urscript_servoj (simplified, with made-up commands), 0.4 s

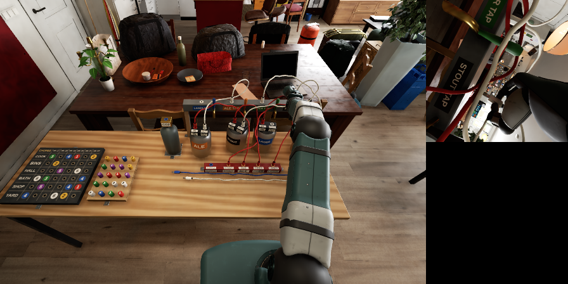R joints 18 70 51 -19 -77, 888 -298 346, 54 -79 -30, 84 55 6, 2, tips 19 35 105, 18 58 108, 7 45 63. Torso joints 801. Base. Camera 18 171 949, 65 -1 -76, -1 -100 0
servoj([0.3123, 1.2148, 0.8908, -0.3252, -1.3365])
rq_move(251)
set_thumb([0.019, 0.035, 0.105])
set_index([0.018, 0.058, 0.108])
set_middle([0.007, 0.045, 0.063])
set_torso([0.801])
set_base([0.000, 0.000, 0.0000])

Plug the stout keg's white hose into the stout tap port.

servoj([0.3097, 1.2500, 0.8636, -0.3376, -1.3355])
rq_move(255)
set_thumb([0.018, 0.047, 0.099])
set_index([0.022, 0.043, 0.097])
set_middle([0.007, 0.046, 0.061])
